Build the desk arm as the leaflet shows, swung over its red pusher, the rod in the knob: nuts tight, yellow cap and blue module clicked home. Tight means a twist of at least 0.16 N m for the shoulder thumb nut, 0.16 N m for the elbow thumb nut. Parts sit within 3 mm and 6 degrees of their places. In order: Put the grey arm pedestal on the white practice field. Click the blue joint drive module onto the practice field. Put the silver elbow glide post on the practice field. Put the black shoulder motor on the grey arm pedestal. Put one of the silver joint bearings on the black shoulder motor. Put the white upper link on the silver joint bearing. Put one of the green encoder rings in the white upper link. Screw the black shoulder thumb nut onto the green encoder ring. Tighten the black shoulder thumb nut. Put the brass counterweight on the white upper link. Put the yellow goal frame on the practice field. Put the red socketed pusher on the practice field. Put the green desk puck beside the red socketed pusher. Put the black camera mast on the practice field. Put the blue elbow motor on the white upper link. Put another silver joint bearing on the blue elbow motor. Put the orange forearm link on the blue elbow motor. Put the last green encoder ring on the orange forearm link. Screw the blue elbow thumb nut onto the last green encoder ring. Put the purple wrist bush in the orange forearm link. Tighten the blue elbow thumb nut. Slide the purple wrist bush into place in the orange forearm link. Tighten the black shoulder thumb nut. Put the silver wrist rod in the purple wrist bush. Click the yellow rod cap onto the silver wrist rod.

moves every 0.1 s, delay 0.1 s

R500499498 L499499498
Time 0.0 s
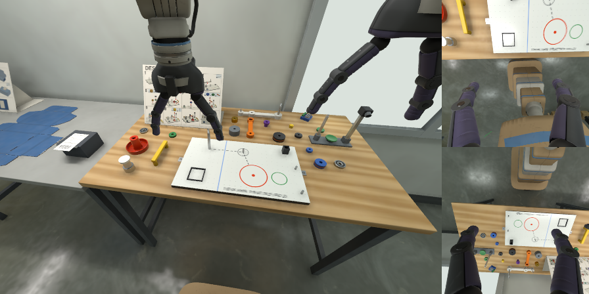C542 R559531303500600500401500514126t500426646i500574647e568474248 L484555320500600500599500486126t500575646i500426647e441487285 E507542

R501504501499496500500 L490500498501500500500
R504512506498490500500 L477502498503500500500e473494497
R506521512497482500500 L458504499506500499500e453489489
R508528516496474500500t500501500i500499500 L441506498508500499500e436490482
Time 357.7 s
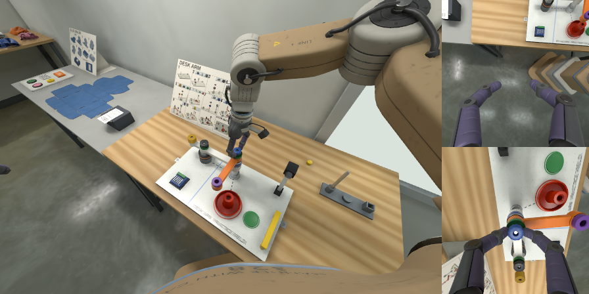C549 R518607337501600501435501424020t500482645i500519646e562518313 L397559291514595527589500454050t500534646i500467647e369503224 E487549

hold
R502498499500509501500
R502498499500518501500e499500500
R502498499500522500500
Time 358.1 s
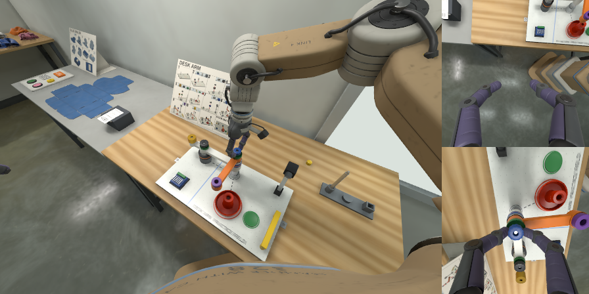C549 R518607337500600500431500428020t500482645i500519646e563519313 L397559291514595527589500453050t500534646i500467647e369503224 E487549

R501497498500521500500e496498499
R501498498500514500500
hold
hold
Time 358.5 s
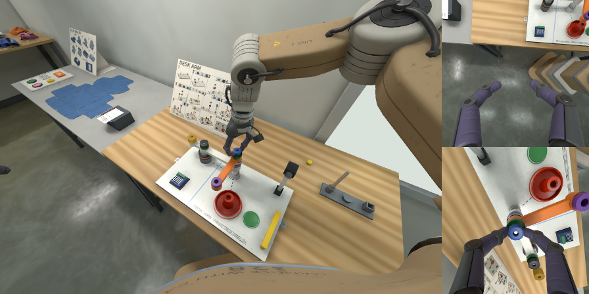C549 R518607337500600500414500449020t500482645i500519646e562518312 L397559291514595526589500453050t500534646i500467647e369503224 E487549

hold
R502498499500509500500
R502498499500518500500e498500500
R501498498500523500500
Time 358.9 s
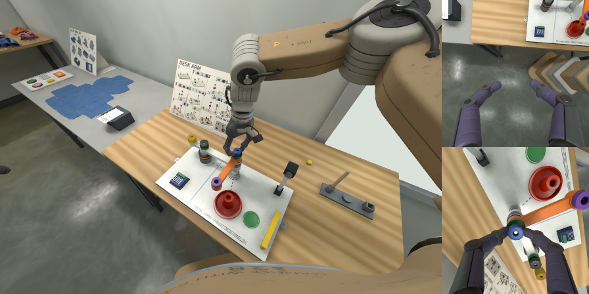C549 R518607337500600500410500457020t500482645i500519646e562518313 L397559291514595526589500453050t500534646i500467647e369503224 E487549

R501497498500521500500e498498499
R502498499500514500500
hold
hold
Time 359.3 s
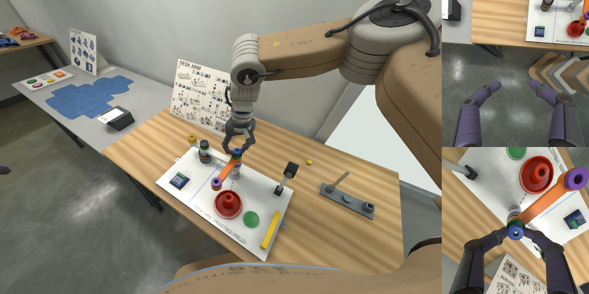C549 R518607337501600500402501480020t500482645i500519646e562518312 L397559291514595526589500453050t500534646i500467647e369503224 E487549

hold
R501498498501509500500
R501498498501518500500
R501498498500522500500e498501500
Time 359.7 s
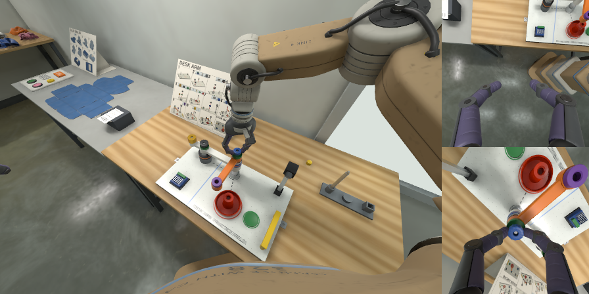C549 R518607337501600500401501485020t500482645i500519646e562518312 L397559291514595526589500453050t500534646i500467647e369503224 E487549

R502497499500521500500
R502497499500514500500e498497499
hold
hold
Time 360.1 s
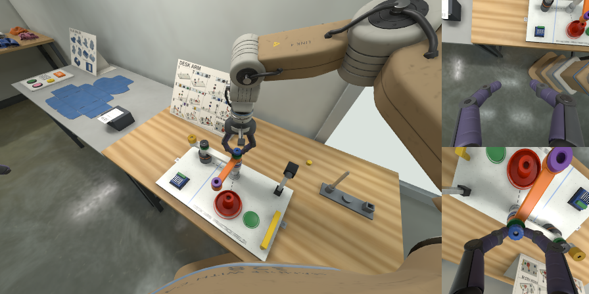C549 R518608337501600500401501512020t500482645i500519646e562518312 L397559291514595526589500453050t500534646i500467647e369503224 E487549

hold
hold
R501498498500509500500
R501498498500518500500
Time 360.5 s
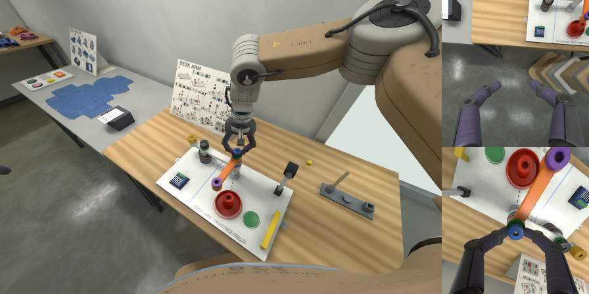C549 R518608337501600500401501514020t500482645i500519646e562518312 L397559291514595526589500453050t500534646i500467647e369503224 E487549

R501498499500523500500e498499499
R502498499500522501500
R501497499500514500500
R502498499500505500500
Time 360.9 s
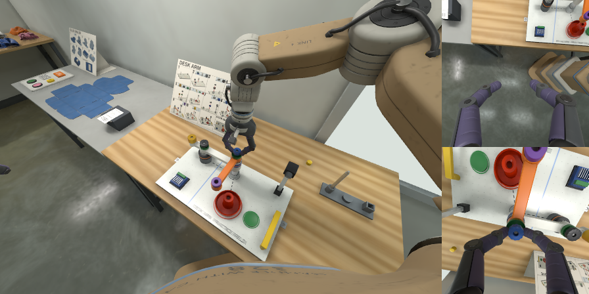C549 R518607337500600500410500543020t500482645i500519646e562518312 L397559291514595526589500454050t500534646i500467647e369503224 E487549

hold
hold
hold
R501498498500509500500
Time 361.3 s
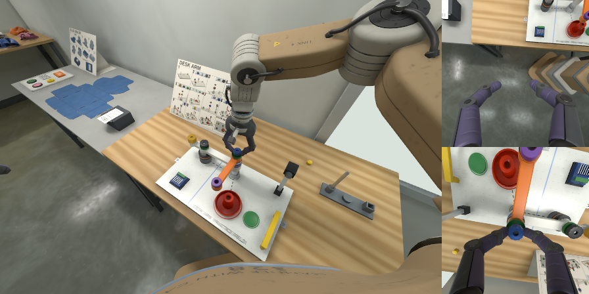C549 R518607337500600500410501544020t500482645i500519646e562518313 L397559291514595526589500453050t500534646i500467647e369503224 E487549

R501498498500518500500
R501498499500522500500e497501500
R501498499500522500500e496495498
R501497499501513500500
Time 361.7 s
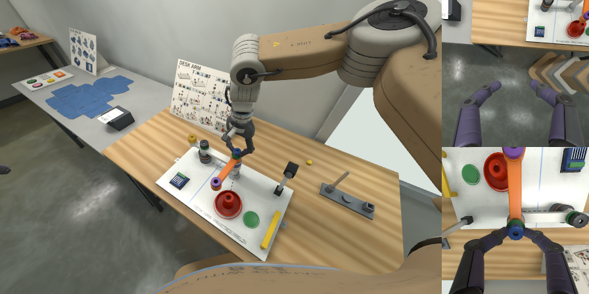C549 R518608336500600499424501565020t500482645i500519646e562519313 L397559291514595526589500453050t500534646i500467647e369503224 E487549

hold
R502498499500501500500
hold
R502498499500502500500
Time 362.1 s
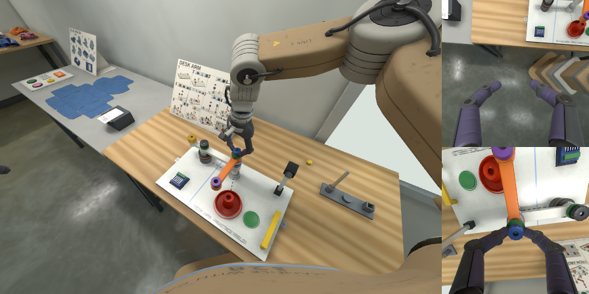C549 R518607337501600500430501571020t500482645i500519646e562518312 L397559291514595527589500454050t500534646i500467647e369503224 E487549

R501498499500511500500
R501498498500521500500
R501498498500526500500
R501498499500525500500
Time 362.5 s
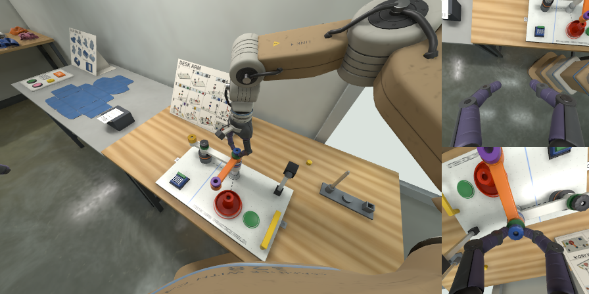C549 R517607336501600500445501584020t500482645i500519646e562519313 L397559291514595526589500453050t500534646i500467647e369503224 E487549

R502498499500516500500
hold
R501498498500501500500
hold
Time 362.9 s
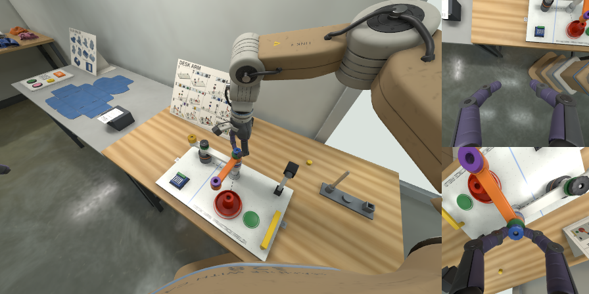C549 R517607336501600499463501593020t500482645i500519646e563520313 L397559291514595526589500453050t500534646i500467647e369503224 E487549

hold
hold
Rt500518492i500473487
R502498499500497500500t500506498i500490497
R502498499500480500500t500499500i500501500e497493498
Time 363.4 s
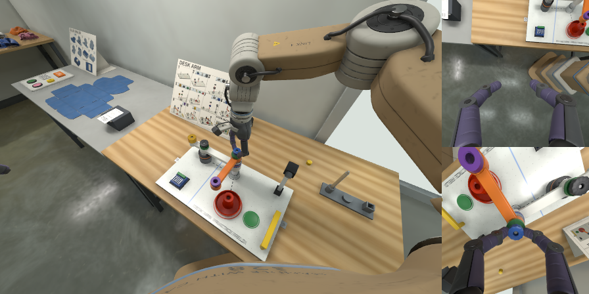C549 R517607336501600500461501592021t500481646i500519646e562520313 L397559291514595526589500453050t500534646i500467647e369503224 E487549

R502498499500460501500t500497500i500503500
R502498498500450501500t500496500i500505500
R502498498500449500500t500493500i500506500
R502499499500447500500
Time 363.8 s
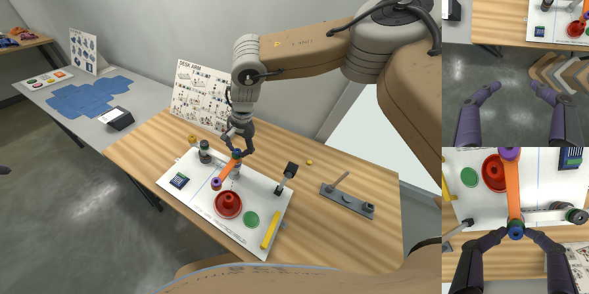C549 R518607336500600500419500558029t500478646i500523647e562518312 L397559291514595527589500453050t500534646i500467647e369503224 E487549

R502498500500447500500i500503500e494490496
R502499499500447500500
R501498499500448500500
R502499500500447500500
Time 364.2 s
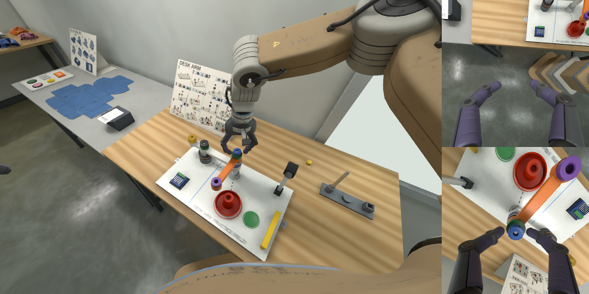C549 R518607336501600500401501486038t500472646i500527647e561513311 L397559291514595526589500453050t500534646i500467647e369503224 E487549

R502499500500448500500
R502499500500447500500e499500500
R501498500500447501500t500505500i500495500
R501499500500448500500e499501500
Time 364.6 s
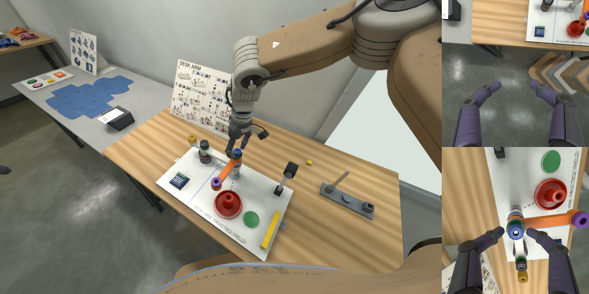C549 R518608337500600500446500416037t500473646i500527647e560511310 L397559291514595527589500453050t500534646i500467647e369503224 E487549

R501498499500452500500t500505500i500495500e498502500
R501499499500468500500t500505500i500495500
Rt500505500i500495500
Rt500505500i500495500
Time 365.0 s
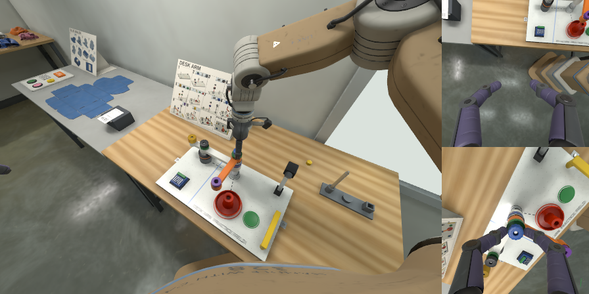C549 R518607337500600500490500401026t500479646i500522647e560511310 L397559291514595526589500453050t500534646i500467647e369503224 E487549

Rt500501500i500498499
Rt500509496i500485494
Rt500518492i500472487
Rt500524488i500464481
Rt500523489
R501498499500505500500
R501498498500513500500
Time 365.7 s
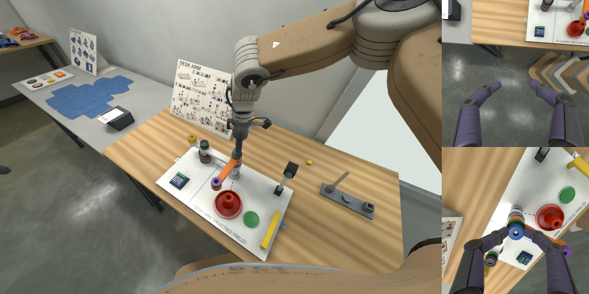C549 R518607337500600500487500401020t500482645i500519646e560511310 L397559291514595526589500453050t500534646i500467647e369503224 E487549

R501498498501520500500
R501498498501523500500
R501498498500518500500
R502498499500509500500
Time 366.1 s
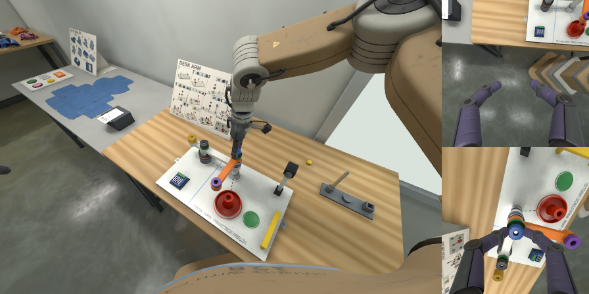C549 R518607337500600501462501408020t500482645i500519646e561513311 L397559291514595526589500453050t500534646i500467647e369503224 E487549

hold
R501498499
hold
R501498499500505501500
R501498499500513501500
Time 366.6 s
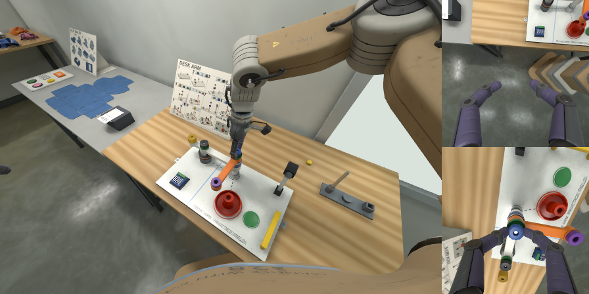C549 R518607337501600501458501409020t500482645i500519646e561513311 L397559291514595526589500453050t500534646i500467647e369503224 E487549

R502498498500520500500
R502498498500523500500
R501499498500518500500
hold
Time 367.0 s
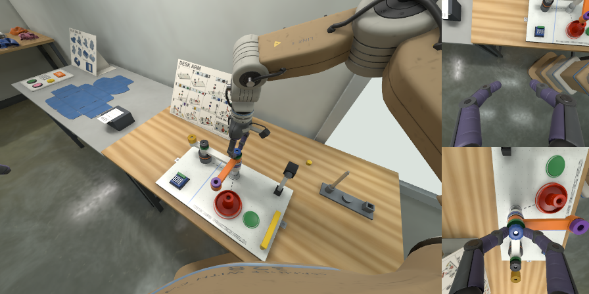C549 R518607336500600500434500425020t500482645i500519646e562515312 L397559291514595526589500453050t500534646i500467647e369503224 E487549

R501498499500502500500
hold
hold
R501498499500509500500
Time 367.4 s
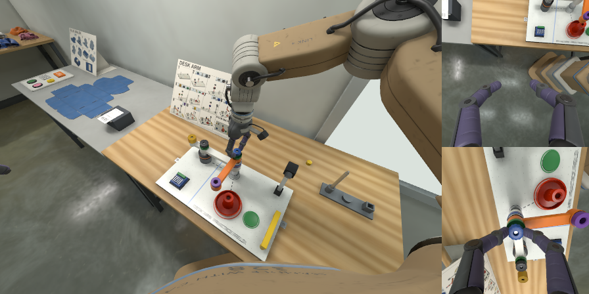C549 R518607337500600500431500428020t500482645i500519646e562515312 L397559291514595527589500453050t500534646i500467647e369503224 E487549

R501498499500518500500
R501498499500523500500
R501498498500521500500
R501498498500513500500
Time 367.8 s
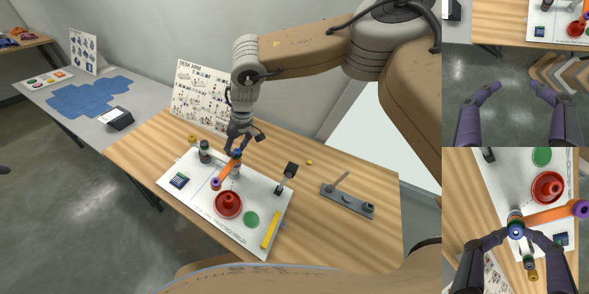C549 R517607336501600500415500447020t500482645i500519646e562517312 L397559291514595526589500453050t500534646i500467647e369503224 E487549

R502498499
hold
hold
hold
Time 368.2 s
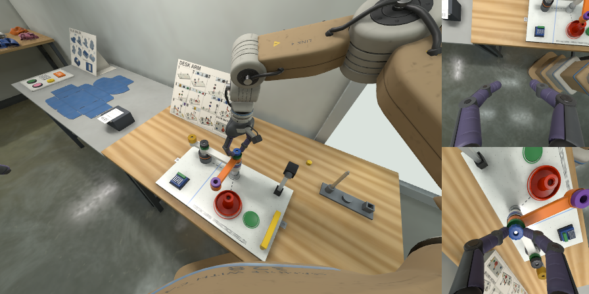C549 R518607336501600500411501454020t500482645i500519646e562517312 L397559291514595526589500453050t500534646i500467647e369503224 E487549

R501498499500509500500
R501498499500519500500
R501498498501523500500
R501499498501521500500
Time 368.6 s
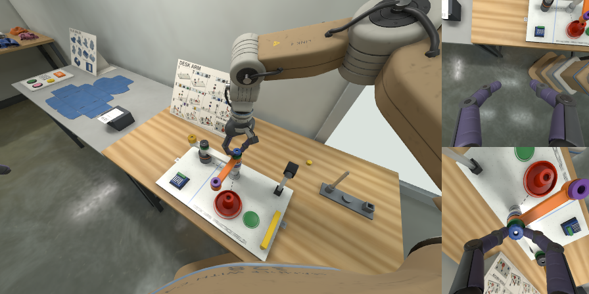C549 R518607336501600500405501470020t500482645i500519646e562518312 L397559291514595526589500453050t500534646i500467647e369503224 E487549

R501499498500513500500
R501498499
hold
hold
hold
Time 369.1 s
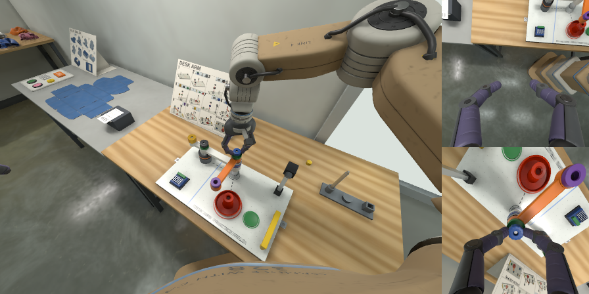C549 R517607336501600500401501485020t500482645i500519646e562519313 L397559291514595526589500453050t500534646i500467647e369503224 E487549

R501498499500509501500e498497499
R501498499500519501500e497494498
R501498499500522500500
R501498498500521500500
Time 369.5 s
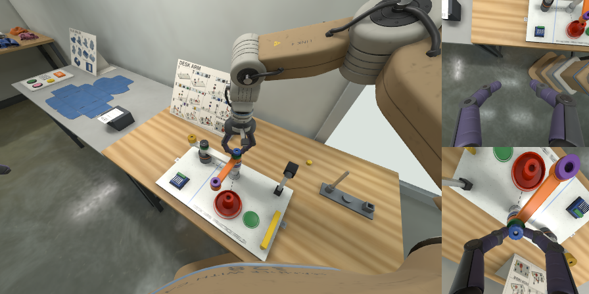C549 R517607336500600500400501506020t500482645i500519646e562518312 L397559291514595526589500453050t500534646i500467647e369503224 E487549

R501498499500513500500
R502498499500505500500
hold
hold
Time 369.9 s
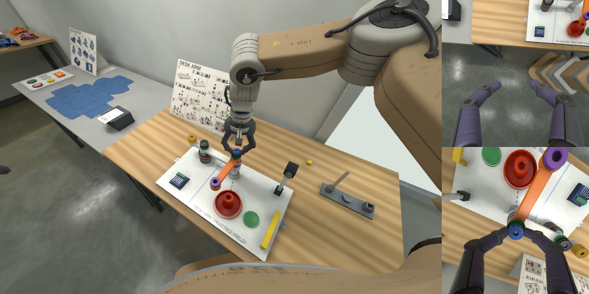C549 R517607336501600500402501518020t500482645i500519646e562519313 L397559291514595526589500453050t500534646i500467647e369503224 E487549

R501498499500509500500e498498499
R501498499500518500500e497497499
R501498498500522500500
R501499499501521500500
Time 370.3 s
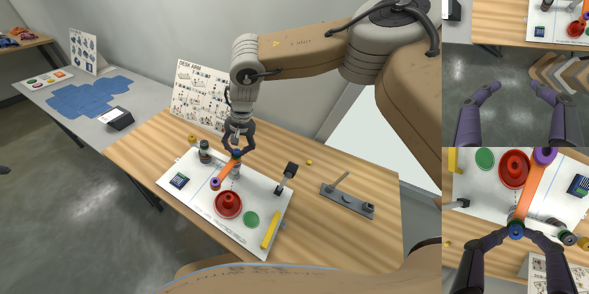C549 R517607336501600500406501534020t500482645i500519646e562518312 L397559291514595527589500453050t500534646i500467647e369503224 E487549

R501499499500514500500
R501498499
hold
hold
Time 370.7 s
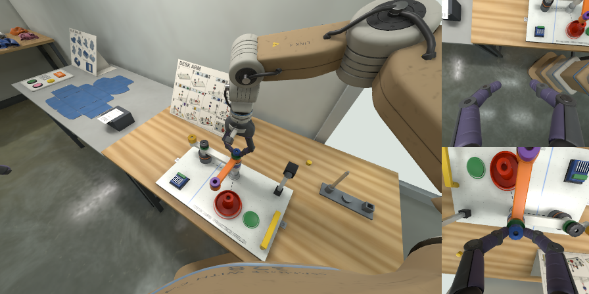C549 R517608336501600499413501549020t500482645i500519646e562519313 L397559291514595526589500453050t500534646i500467647e369503224 E487549

R501498499501509500500
R501498499501518500500e498498499
R501498499500522500500e497495498
R501498499500521500500
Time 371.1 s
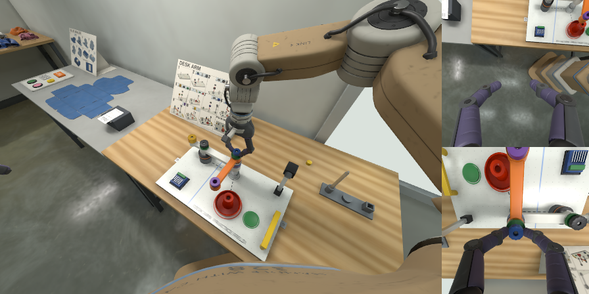C549 R517607336501600500422501563020t500482645i500519646e562519313 L397559291514595526589500453050t500534646i500467647e369503224 E487549

R501498499500513500500
hold
R501498499500501501500
hold
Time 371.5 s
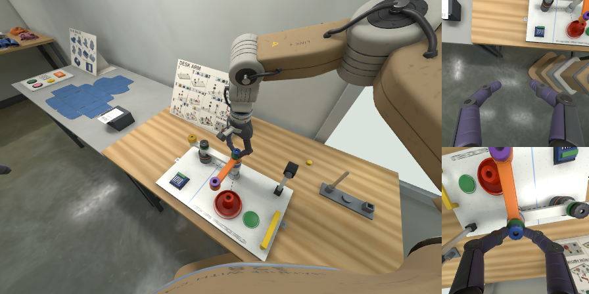C549 R517607336501600500433501574020t500482645i500519646e562519313 L397559291514595526589500453050t500534646i500467647e369503224 E487549

R501498499500500500500
hold
hold
Rt500518492i500473488
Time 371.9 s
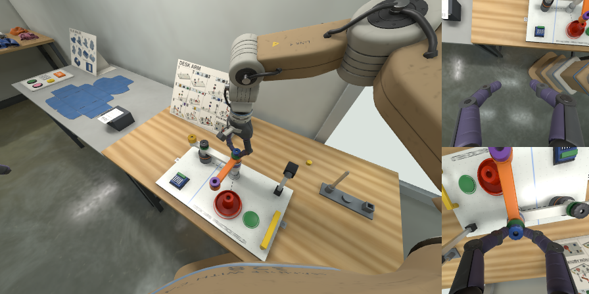C549 R517607336501600500433501574020t500482645i500519646e562519313 L397559291514595526589500453050t500534646i500467647e369503224 E487549

R502498499500497500500t500506498i500490497
R502498499500477500500t500499500i500501500
R502499499500456500500t500497500i500503500e496491497
R502499499500445500500t500496500i500505500
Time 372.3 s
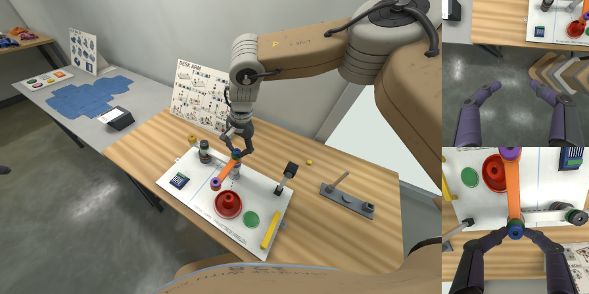C549 R517607336501600500419501558024t500480646i500520646e562518312 L397559291514595526589500453050t500534646i500467647e369503224 E487549

R502498499500442500500t500493500i500507500
R502499499500442500500t500493500
R502499500500442500500t500496500i500503500e494489495
R502499500500441500500
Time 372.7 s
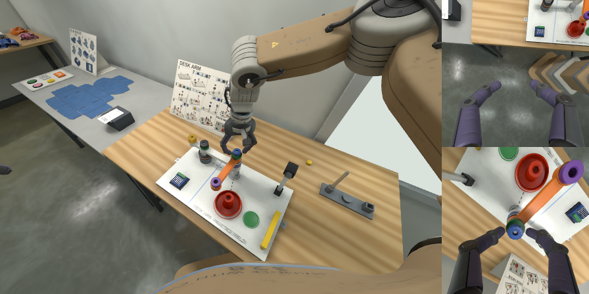C549 R517607336501600500402501479038t500473646i500527647e560514311 L397559291514595526589500453050t500534646i500467647e369503224 E487549

R501498499500442500500t500504500i500495500e497497498
R501499499500442501500e500503501
R502500500500446500500t500504500i500495500e500505502
R501499500500466500500t500504500i500495500
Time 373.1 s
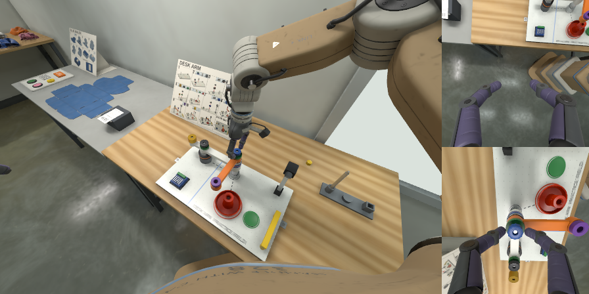C549 R517607337500600500450500413031t500475646i500523646e560511310 L397559291514595526589500454050t500534646i500467647e369503224 E487549

R501498499500486500500t500504500i500495500
Rt500504500i500495500
Rt500504501i500501500
Rt500504499i500492498
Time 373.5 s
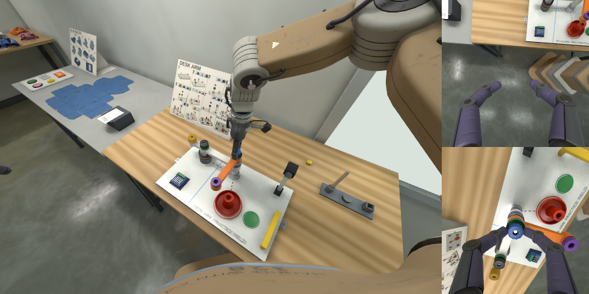C549 R517607337500600500470501405025t500480647i500522647e560512310 L397559291514595526589500453050t500534646i500467647e369503224 E487549

Rt500513495i500478491
Rt500521490i500465483
Rt500523489i500464481
R501499499500505500500t500524489i500464481
R501499499500514500500
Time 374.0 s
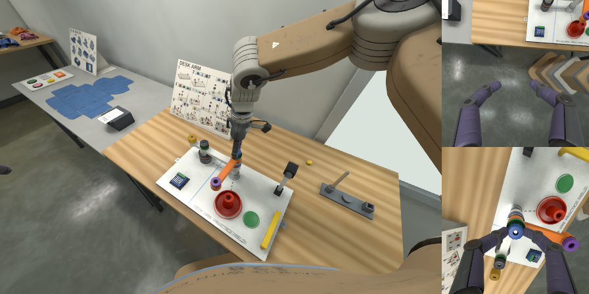C549 R517607337500600500469500405021t500481645i500519646e560512310 L397559291514595526589500453050t500534646i500467647e369503224 E487549

R501499499500521500500t500523489
R501499499500523500500
R501498499500518500500
hold
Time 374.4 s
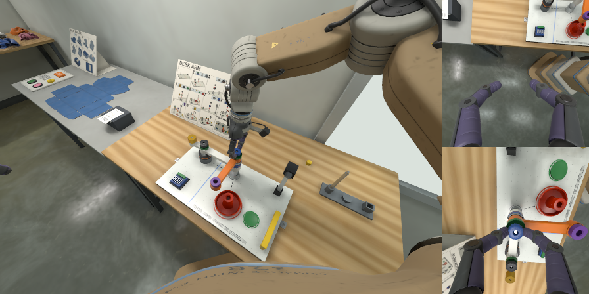C549 R517607337501600500444500417021t500482645i500519646e560513311 L397559291514595527589500453050t500534646i500467647e369503224 E487549

hold
hold
R501499499500509500500
R501499499500519500500
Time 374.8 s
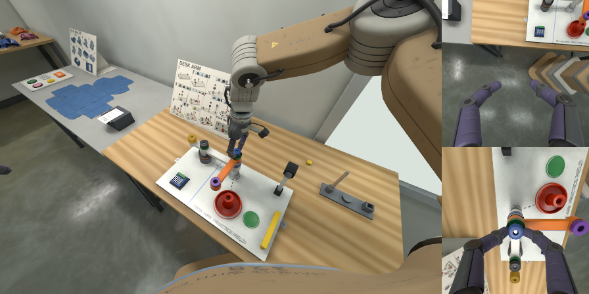C549 R517607337501600500439500420021t500482645i500519646e560514311 L397559291514595526589500453050t500534646i500467647e369503224 E487549

R501499499501523501500
R501498499501521501500
R501498499500513500500
hold
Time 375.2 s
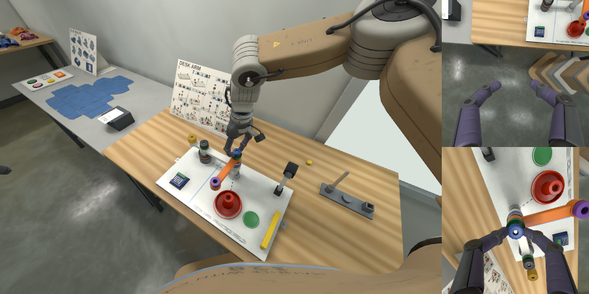C549 R517607337500600501418500442021t500481645i500519646e561516312 L397559291514595527589500453050t500534646i500467647e369503224 E487549

R501499499500501500500
hold
hold
R501498499500509500500
R501498499500518500500
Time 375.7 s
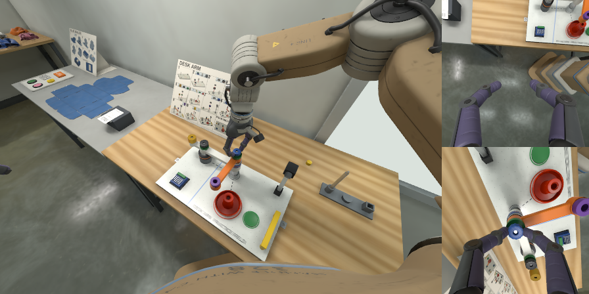C549 R517607337500600500417500444021t500481645i500519646e561516312 L397559291514595527589500453050t500534646i500467647e369503224 E487549

R501499499500523500500
R501499499500521500500
R501498499500514500500
hold
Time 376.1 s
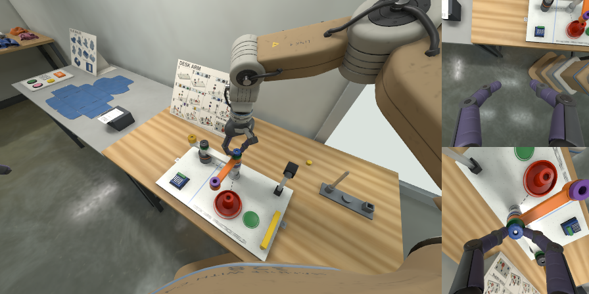C549 R517607337501600500405501469021t500481645i500519646e561518312 L397559291514595526589500453050t500534646i500467647e369503224 E487549

hold
hold
R502499499500509500500
R502499499500519500500
